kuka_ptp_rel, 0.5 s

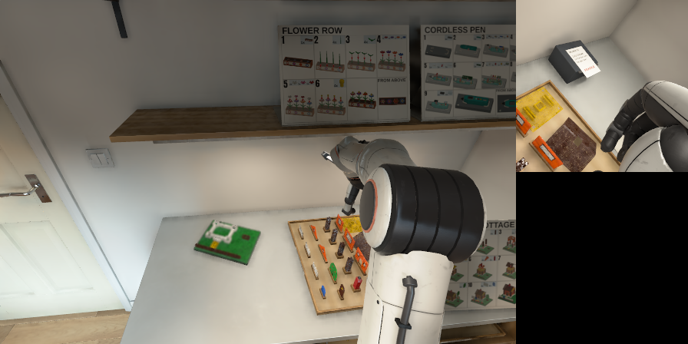R joints 17 21 93 -53 63 57, 634 -264 236, -7 6 -100, 30 -95 -8, 14, tips 24 40 154, 25 90 156, 9 62 104, -14 57 93, -30 56 83. Torso joints 536. Base. Camera 30 148 824, 84 -7 -54, -9 -100 0

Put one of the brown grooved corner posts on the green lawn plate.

PTP_REL {A1 -5.54, A2 9.29, A3 -7.09, A4 -8.51, A5 8.66, A6 19.37}
GRIP(13.8)
SET_thumb({thumb_x -0.1, thumb_y -1.2, thumb_z 0.8})
SET_index({index_x -1.2, index_y 4.6, index_z 1.1})
SET_middle({middle_x -0.2, middle_y -0.1, middle_z 1.0})
SET_ring({ring_x 0.4, ring_y -0.9, ring_z 1.9})
SET_little({little_x -0.1, little_y 0.1, little_z 2.0})
